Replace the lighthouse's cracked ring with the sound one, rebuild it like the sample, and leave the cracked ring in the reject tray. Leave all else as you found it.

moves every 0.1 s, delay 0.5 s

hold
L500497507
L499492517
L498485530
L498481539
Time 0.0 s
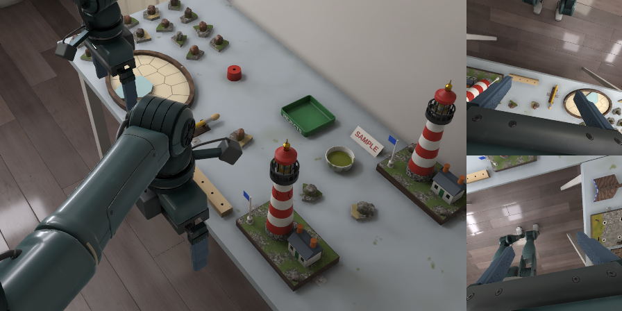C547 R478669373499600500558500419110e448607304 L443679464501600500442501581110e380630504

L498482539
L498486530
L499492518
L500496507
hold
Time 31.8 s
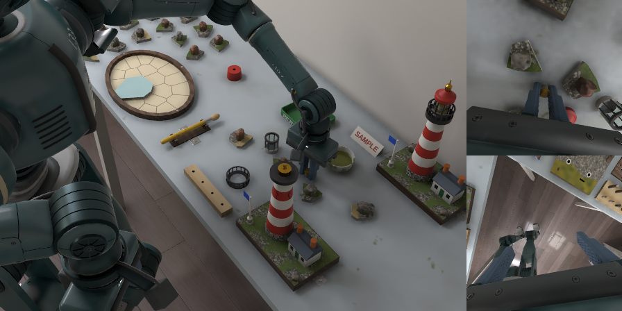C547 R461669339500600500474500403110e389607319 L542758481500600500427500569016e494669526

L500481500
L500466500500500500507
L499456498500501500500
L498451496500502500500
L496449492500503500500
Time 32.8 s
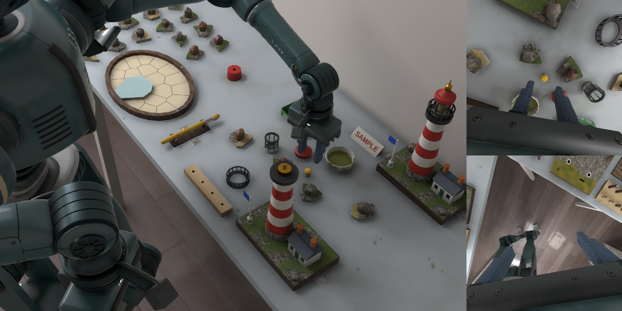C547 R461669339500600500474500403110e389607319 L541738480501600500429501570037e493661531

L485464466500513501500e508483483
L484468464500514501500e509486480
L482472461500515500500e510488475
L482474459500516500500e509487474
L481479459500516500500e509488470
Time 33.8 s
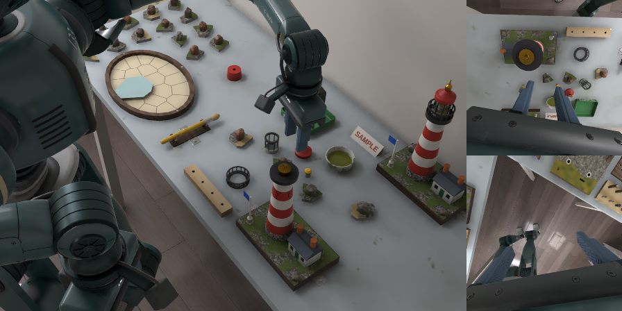C547 R461669339500600500474500403110e389607319 L528698449500600500463500593037e499644519

L501516500
L500505500
L500500500
hold
L500500500499508500500
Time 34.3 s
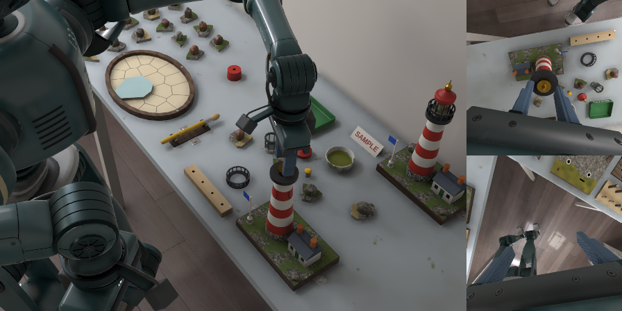C547 R461669339500600500474500403110e389607319 L523701437500600501478499598037e502644509

L500500500499530500500
L500500500500548500500
L500500500500556500500
L500500500500558500500
L500500501500558500500
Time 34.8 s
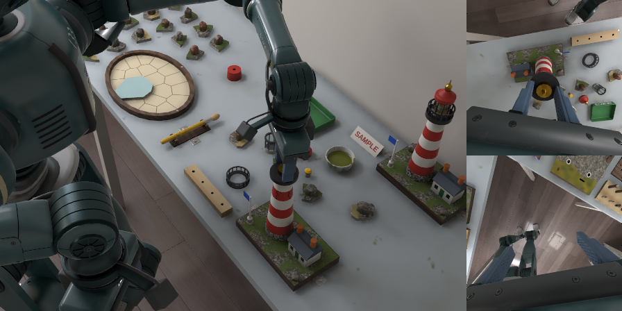C547 R461669339500600500474500403110e389607319 L523706438500600500479500598037e502646509

L500500501500549500500
L500500500500528500500
hold
hold
L501500500500500500479
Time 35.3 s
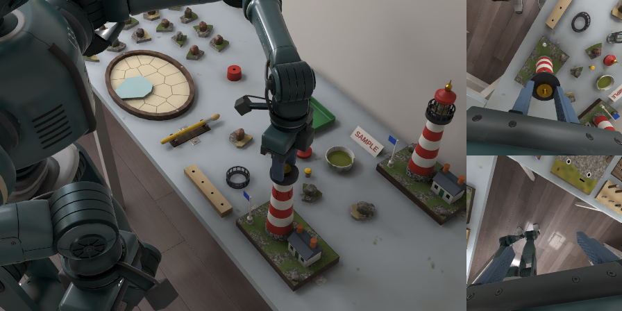C547 R461669339500600500474500403110e389607319 L523705437500600500553500585037e502647509

hold
hold
hold
hold
hold
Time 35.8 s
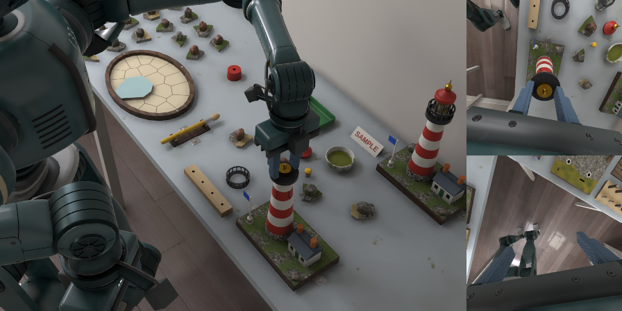C547 R461669339500600500474500403110e389607319 L523706438500600500585500553035e502648509

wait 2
L500500500500491500500
L500500500500471500500
L500500500500452500500e500495499
L500500500500445500500
L500500500500444500500
L500500500500444500500
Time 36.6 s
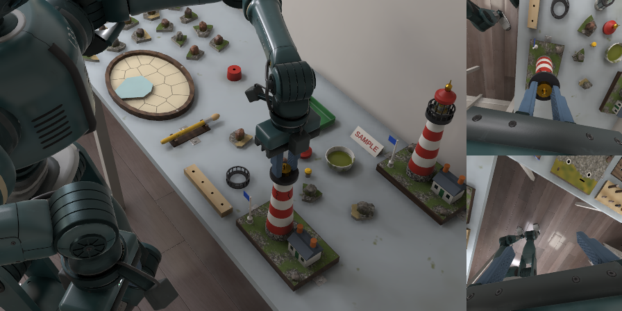C547 R461669339500600500474500403110e389607319 L523706438500600500585500552025e502648509

L500500500501443500500
L500500500501444500500
L500500500501445500500
L500500500500444500500
L500500501501444500500
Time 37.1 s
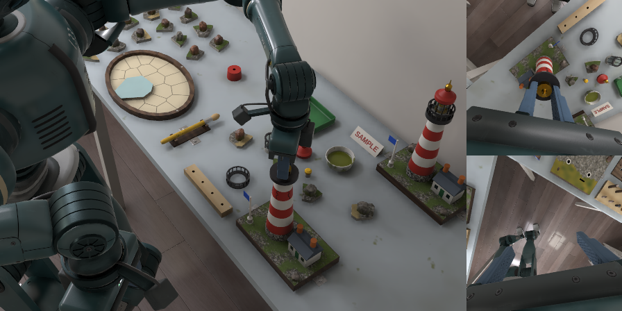C547 R461669339500600500474500403110e389607319 L523705438500600500515500599025e502647509

L500500501501445500500
L500500501501444500500e500495499
L500500501500444500500
L500500501501444500500
L500500501501444500500
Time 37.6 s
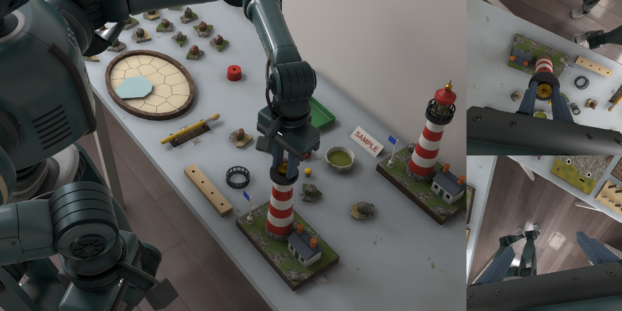C547 R461669339500600500474500403110e389607319 L523705437500600500424500565025e502647509

L500500501501444500500
L500500501501444499500
L500500501501444499500
L500500501501443499500
L500500501501444500500e500494498
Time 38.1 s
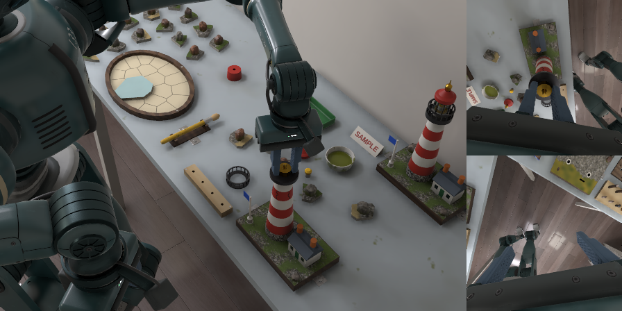C547 R461669339500600500474500403110e389607319 L523705437500600500404500470025e502646509

L500500501501444500500
L500500500501444500500
L500500500501444500500
L500500500501444500500
L500500500501444500500
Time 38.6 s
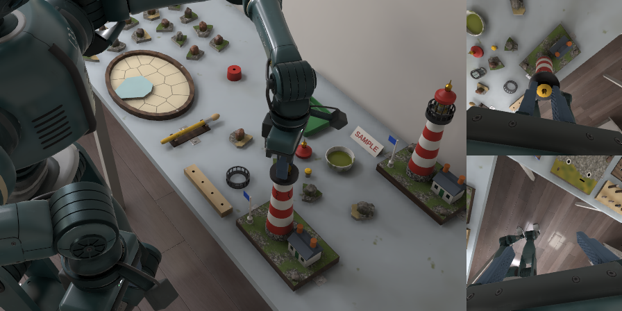C547 R461669339500600500474500403110e389607319 L523705438500600499474499403025e502645509

L500500500501443500500
L500500500501444500500
L500500500501461500500
L500500500500502500500
L500500500500538500510
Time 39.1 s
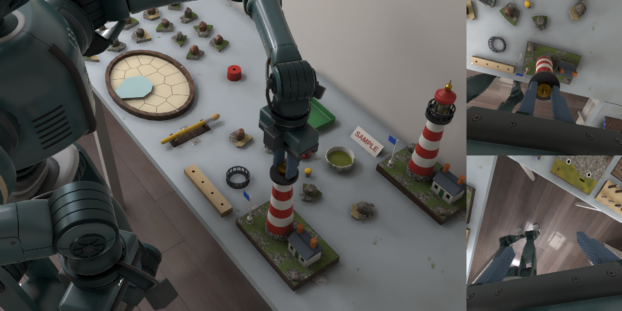C547 R461669339500600500474500403110e389607319 L523705438500600499560499420025e502644509

L500500500500554500508
L500500500500556501500e500500500
L500500500500556501500
L500500500500557500500
L500500500499558500500
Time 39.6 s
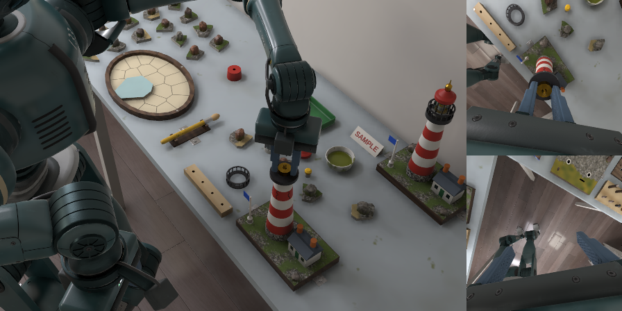C547 R461669339500600500474500403110e389607319 L523705438500600500594500466026e502643509

L500500500499557501500
L500500500500557500500
L500500500500556500500
L499500500500556500500e500497499
L500500500500556500500
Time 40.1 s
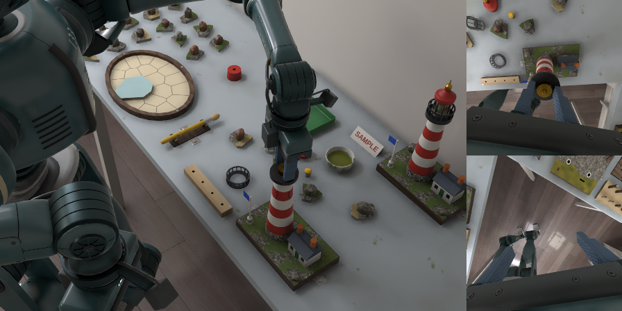C547 R461669339500600500474500403110e389607319 L523705438500600500531500405033e502644509

L500500500500556500500
L500500500500556501500
L500500500500556501500
L500500500500557500500
L500500500500556500500
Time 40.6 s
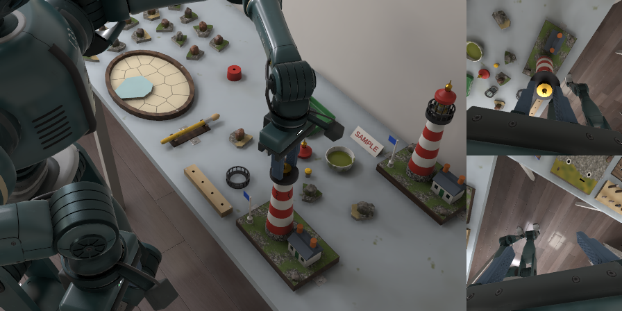C547 R461669339500600500474500403110e389607319 L523705438500600500427500431033e502645509

L500500500500556501500
L500500500499557501500
L500500500499557500500e500498500
L500500500500557500500
L500500500500557500500
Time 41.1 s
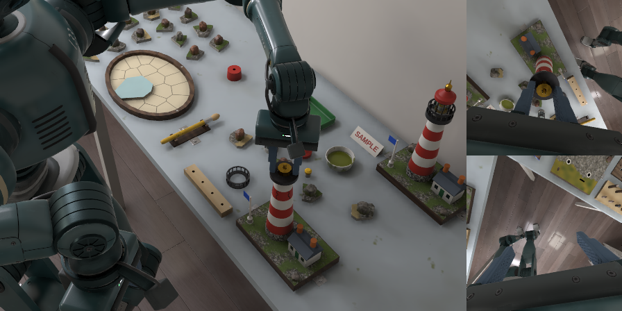C547 R461669339500600500474500403110e389607319 L523705438500600500403500525033e502646509

L500500500500556500500
L501500500500557500500
L500500500500557501500
L500500500500556501500
L500500500500556500500
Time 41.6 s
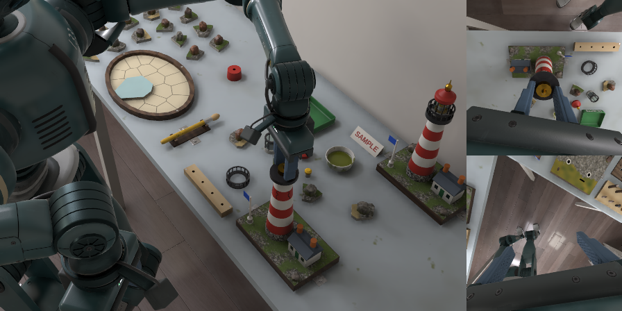C547 R461669339500600500474500403110e389607319 L523705438500600500462500592033e502646509

L500500500500548500500
L500500500500528500500
L500500500
hold
hold
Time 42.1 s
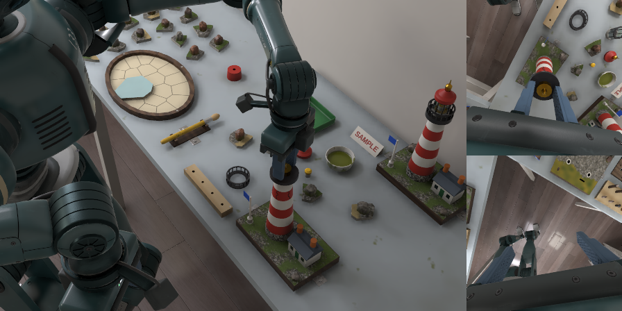C547 R461669339500600500474500403110e389607319 L523705438500600500566500575033e502647509

L500500500500477500482e500497500
L500500500500455500500
L500500500500445500500
L500500500500444500500
L500500500500444500500
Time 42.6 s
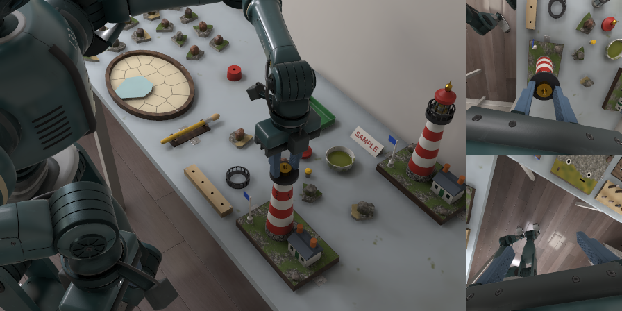C547 R461669339500600500474500403110e389607319 L523705438500600500588500548033e502648509

L500500500501443500500e500497499
L500500500501443500500
L500500500501443500500
L500500500501444500500
L500500501501444500500
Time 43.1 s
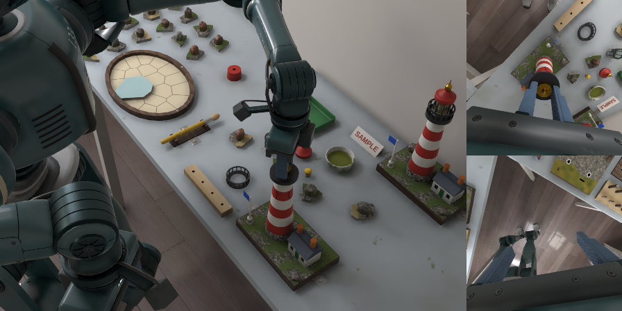C547 R461669339500600500474500403110e389607319 L523705438500600500525500597025e502647509

L500500501501444500500e500496499
L500500501501443500500
L500500501501443500500
L500500501501444500500
L500500501501444500500
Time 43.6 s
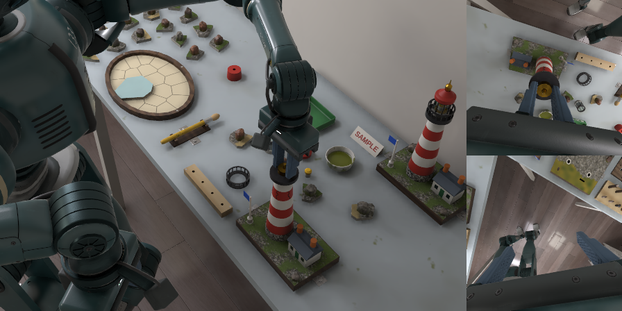C547 R461669339500600500474500403110e389607319 L523705437500600500438500578025e502647509

L500500501501443500500
L500500501501443500500
L500500501501444499500e500496499
L500500501501444499500
L500500501501443500500
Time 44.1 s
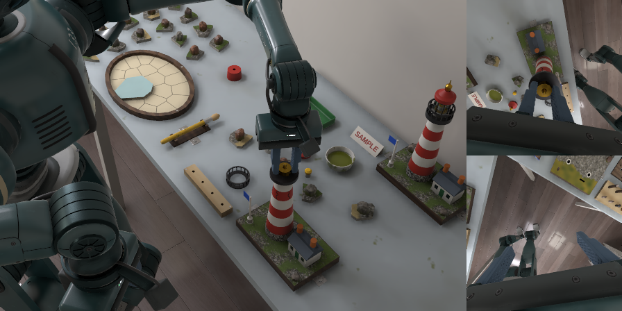C547 R461669339500600500474500403110e389607319 L523705437500600500402500479025e502646509

L500500501501444500500
L500500501501444500500
L500500500501443500500e500496498
L500500500501443500500
L500500500501443500500
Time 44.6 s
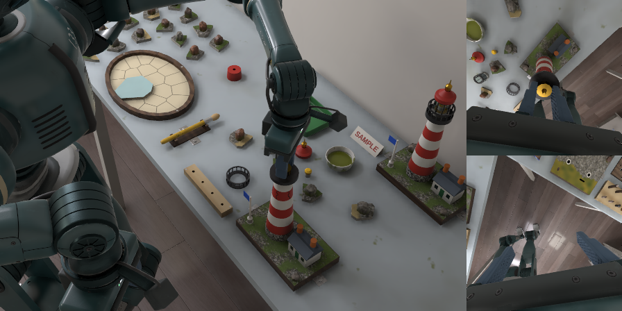C547 R461669339500600500474500403110e389607319 L523705437500600499467499405025e502645509

L500500500501443500500
L500500500501443500500
L500500500501452500500
L500500500501489500500
L500500500500530500510e500497499
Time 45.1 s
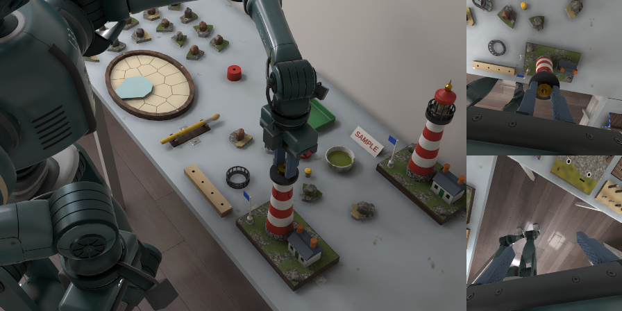C547 R461669339500600500474500403110e389607319 L523705438500600499563499422025e502644509

L500500500500552500508
L500500500500556501500
L500500500500557501500
L500500500500556500500
L500500500500557500500
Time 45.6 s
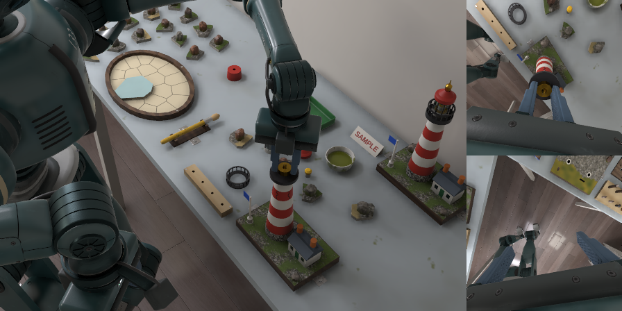C547 R461669339500600500474500403110e389607319 L523705438500600500596500471025e502643509

L500500500500557500500
L500500500500556501500
L500500500500556501500
L500500500499556500500
L500500500499557500500e500498500
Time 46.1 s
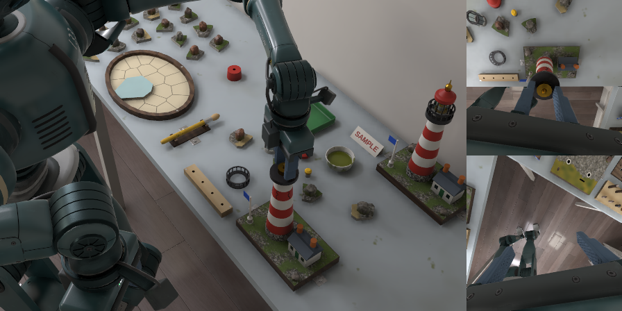C547 R461669339500600500474500403110e389607319 L523705438500600500527500404033e502644509

L500500500500556500500
L500500500500557500500
L499501500500557501500
L500500500500557501500
L500500500500556500500
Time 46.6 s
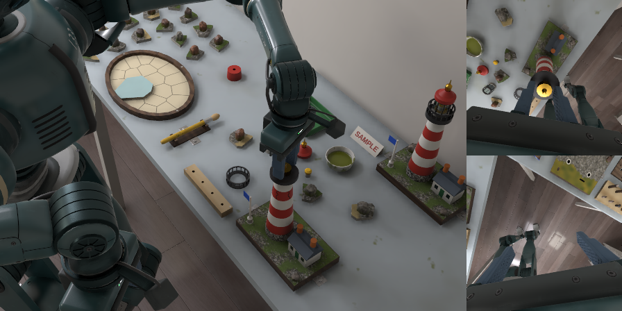C547 R461669339500600500474500403110e389607319 L523705438500600500432500427033e502646509

L500500500499557500500
L500500500500557500500
L501500500500557500500
L500500500500556501500e500497499
L500500500500555501500
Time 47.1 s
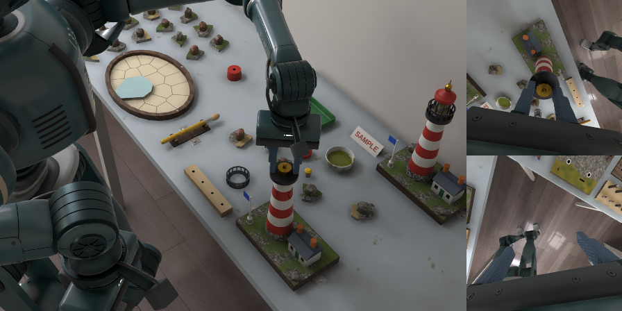C547 R461669339500600500474500403110e389607319 L523705438500600500402500519033e502646509

L500500500500556500500
L500500500500557500500
L500500500500557500500
L500500500500556501500
L500500500500556501500
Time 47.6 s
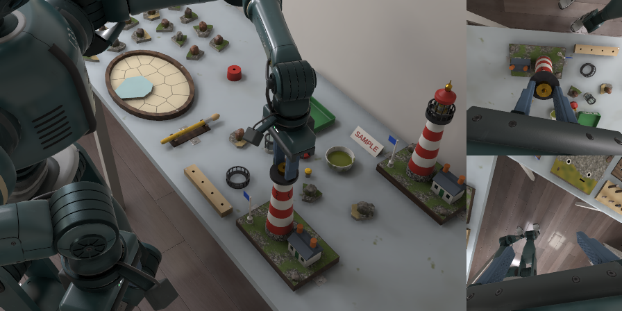C547 R461669339500600500474500403110e389607319 L523705438500600500465500594033e502646509

L500500500500552500500
L500500500500534500500
L500500500500514500500
L500500500
hold
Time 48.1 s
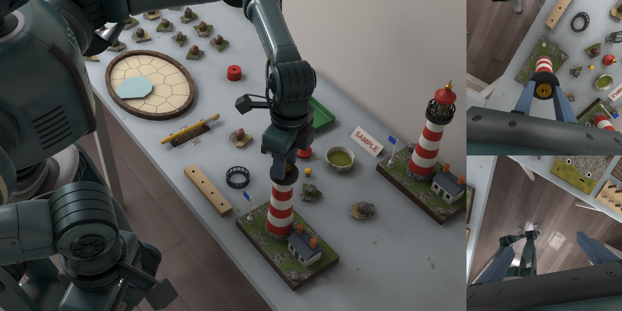C547 R461669339500600500474500403110e389607319 L523705438500600500562500579033e502647509

L500500500500496500482
L500500500500477500500
L500500500500457500500e500495499
L500500500500446500500
L500500500500444500500
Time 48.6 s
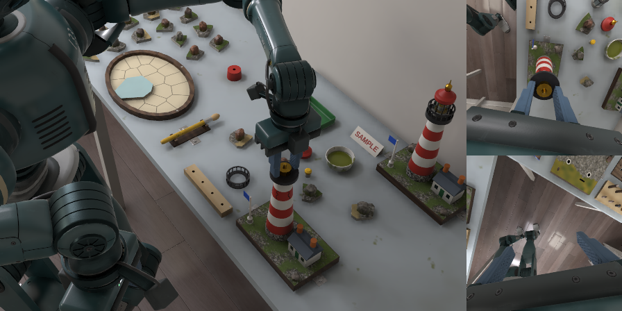C547 R461669339500600500474500403110e389607319 L523705438500600500588500548033e502648509

L500500500500443500500
L500500500500443499500
L500500500501443499500
L500500500500443500500
L500500500500444500500
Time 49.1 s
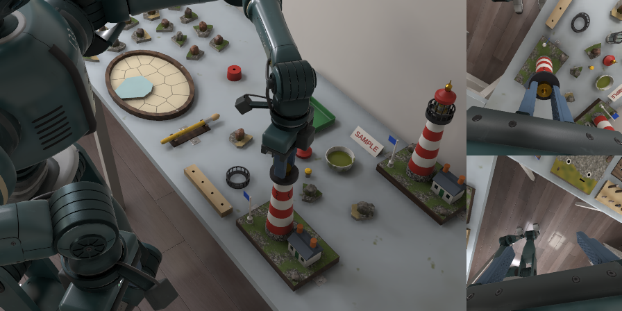C547 R461669339500600500474500403110e389607319 L523705438500600500544500590025e502646509

L500500500500443500500
L500500500500443500500
L500500501500443500500e500497500
L500500501501444500500
L500500501501443500500
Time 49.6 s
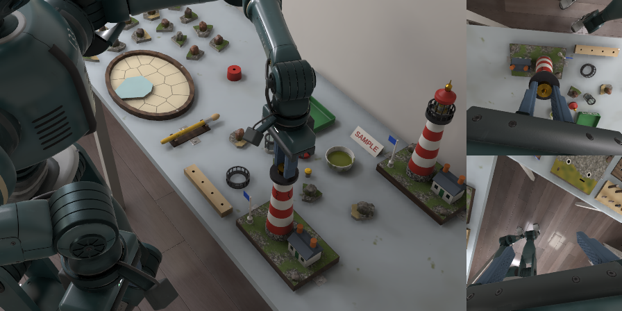C547 R461669339500600500474500403110e389607319 L523705438500600500447500585025e502647509

L500500501501443500500
L500500501500444500500
L500500501500443499500e500495499
L500500501501444500500
L500500501501443500500
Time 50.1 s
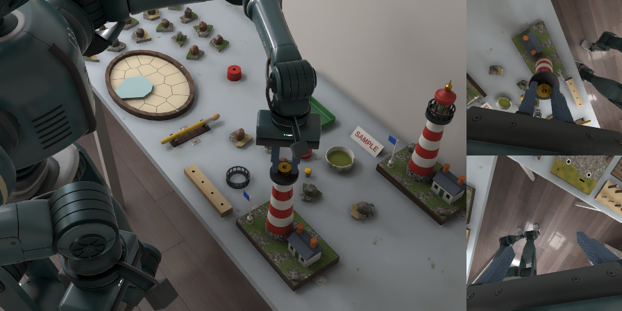C547 R461669339500600500474500403110e389607319 L523705437500600500400500499025e502646509

L500500501501443500500
L500500501501443500500
L500500501501443500500
L500500501501443500500
L500500500501444500500
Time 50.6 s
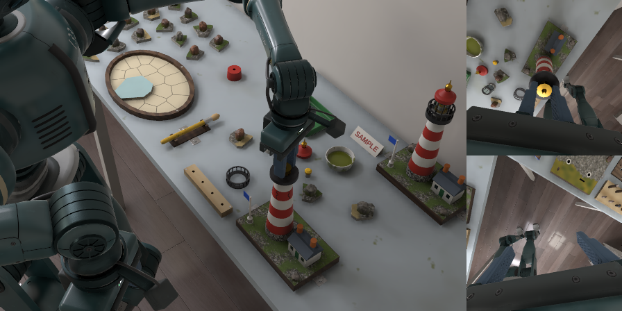C547 R461669339500600500474500403110e389607319 L523705437500600499440499420025e502645509

L500500500501444500500e500493497
L500500500501443500500
L500500500501443500500
L500500500501450500500
L500500500500488500500
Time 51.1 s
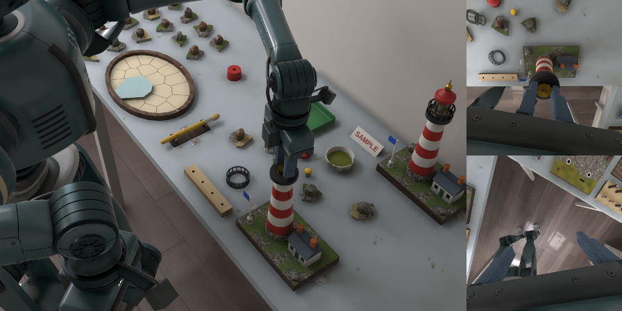C547 R461669339500600500474500403110e389607319 L523705438500600499546499411025e502644509

L500500500500530500510
L500500500500552500509
L500500500500556501500
L500500500500557501500
L500500500500557500500
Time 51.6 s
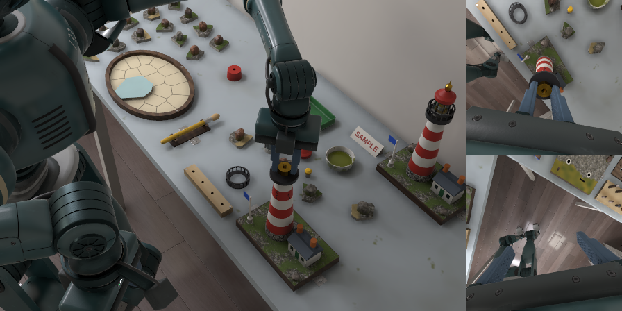C547 R461669339500600500474500403110e389607319 L523705438500600500599500483025e502642508

L500500500500557500500
L500500500500557500500
L500500500499557501500e500499500
L500500500499557501500
L500499500500556500500
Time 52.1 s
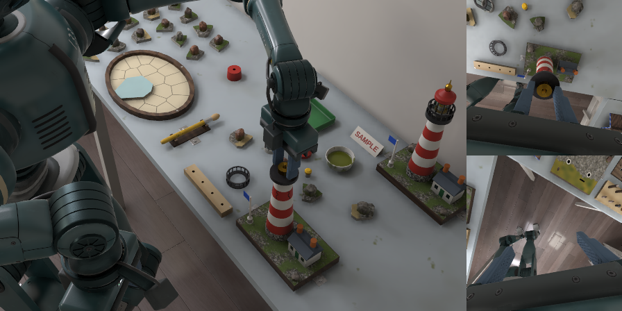C547 R461669339500600500474500403110e389607319 L523705438500600500546500411034e502644509

L500500500500556500500
L500500500500557500500
L500500500500557500500
L500500500500557500500
L500500500500557501500
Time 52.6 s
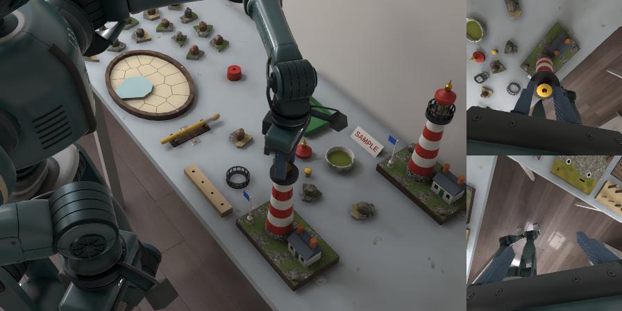C547 R461669339500600500474500403110e389607319 L523705438499600500457500410034e502644509

L500500500500556501500
L500500500499556501500e500499500
L500500500499557500500
L500500500500556500500
L500500500500556500500
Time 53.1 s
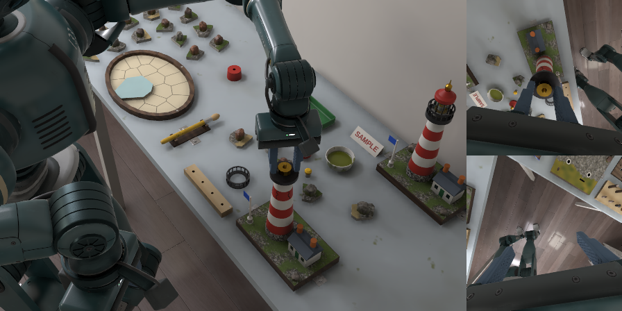C547 R461669339500600500474500403110e389607319 L523705438500600500400500500034e502646509

L500500500500557500500
L500500500500557500500
L500500500500557501500
L500500500500556501500
L500500500500557501500e500497499
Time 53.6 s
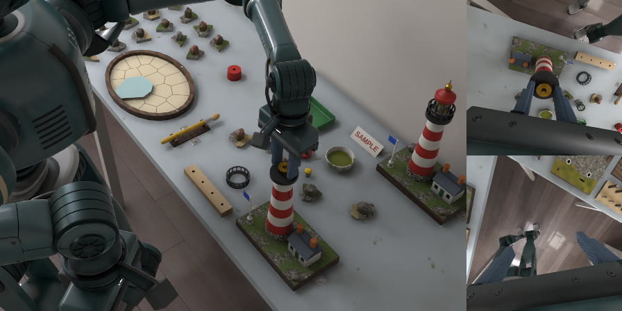C547 R461669339500600500474500403110e389607319 L523705438500600500447500584034e502646509

L500500500500556500500
L500500500500552500500
L500500500500534500500
hold
L500500500500502500500
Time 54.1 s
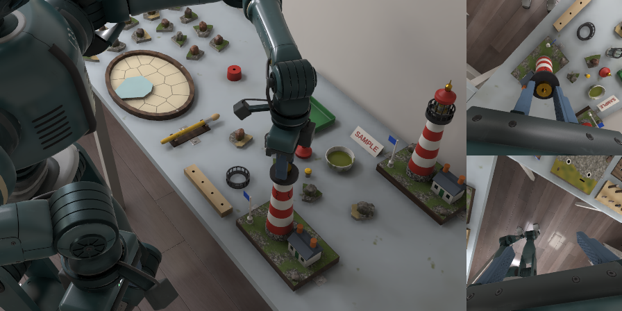C547 R461669339500600500474500403110e389607319 L523705438500600500545500589034e502647509

hold
L500500500500496500481
L500500500500477500500
L500500500500457500500
L500500500500446500500
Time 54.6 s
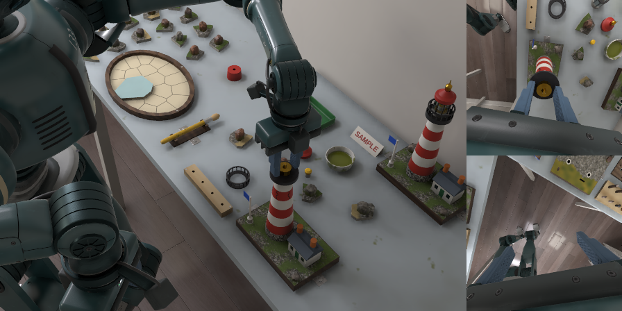C547 R461669339500600500474500403110e389607319 L523704438500600500587500548034e502647509

L500500500500444500500
L500500500500443499500
L500500500500443499500
L500500500501444500500e500495499
L500500500501443500500
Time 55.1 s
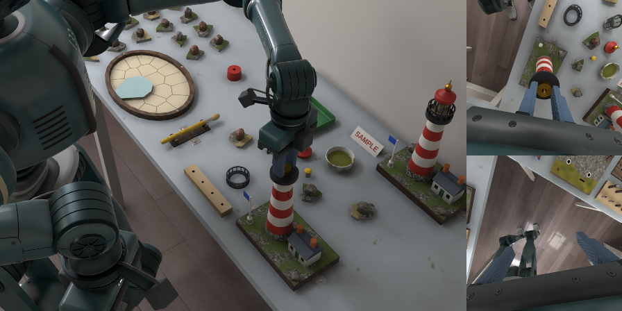C547 R461669339500600500474500403110e389607319 L523704438500600500561500579025e502647509

L500500500500444500500
L500500500500444500500
L500500500501443500500
L500500500501443500500
L500500501500444500500
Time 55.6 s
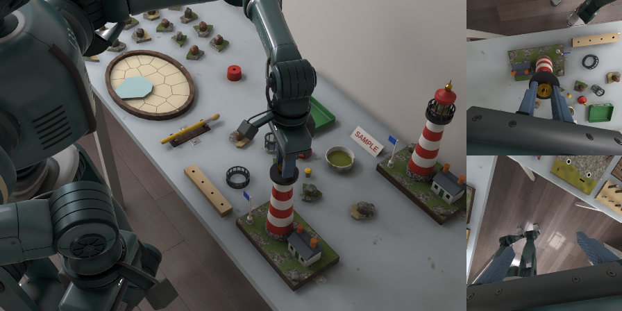C547 R461669339500600500474500403110e389607319 L523704438500600500474500597025e502647509

L500500501500443499500
L500500501501443500500e500496499
L500500500501443500500
L500500500501444499500
L500500501500443500500
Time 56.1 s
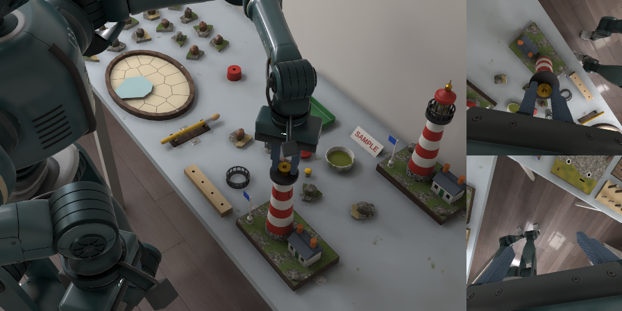C547 R461669339500600500474500403110e389607319 L523704437500600500402500519025e502646509

L500500501500443500500
L500500501501443499500
L500500500501444500500e500495498
L500500500501443500500
L500500500501444500500
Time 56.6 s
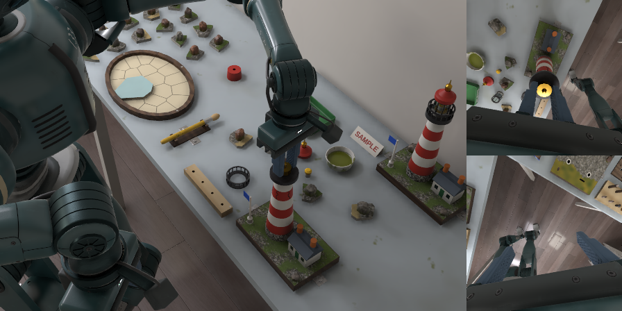C547 R461669339500600500474500403110e389607319 L523704437500600500425500434025e502645509

L500500501501444500500
L500500501501444500500
L500500500501443500500
L500500500501443500500
L500500500501450500500
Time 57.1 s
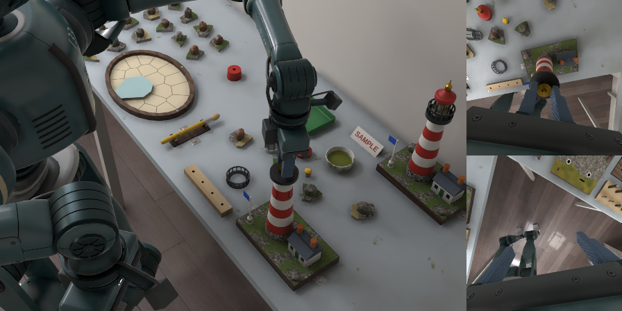C547 R461669339500600500474500403110e389607319 L523704438500600499527500404025e502644509

L500500500501487500500e500497498
L500500500500528500510
L500500500500550500509
L500500500500554500500
L500500500500554501500
